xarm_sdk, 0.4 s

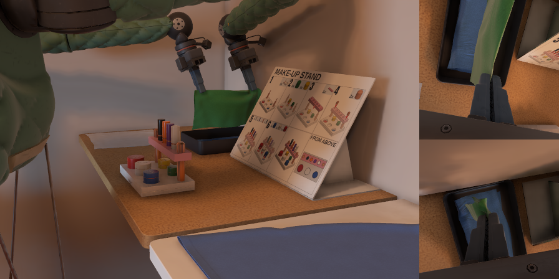R 890 -441 189, -5 -35 -94, -77 -58 26, 2. L 780 -292 190, -5 -35 -93, -77 -58 26, 2. Base. Camera -648 -635 354, 95 21 -22, 22 -98 0
right.set_servo_cartesian([889.7, -441.0, 189.0, 164.6, -14.1, -49.4])
right.set_gripper_position(15)
left.set_servo_cartesian([780.1, -292.3, 189.7, 164.4, -14.2, -49.4])
left.set_gripper_position(14)
base.move(0.0, 0.0, 0.0)

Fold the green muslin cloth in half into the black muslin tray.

right.set_servo_cartesian([850.3, -468.7, 184.1, 160.6, -13.8, -48.3])
right.set_gripper_position(21)
left.set_servo_cartesian([739.8, -320.8, 184.7, 160.9, -14.3, -48.4])
left.set_gripper_position(23)
base.move(0.0, 0.1, 0.0)
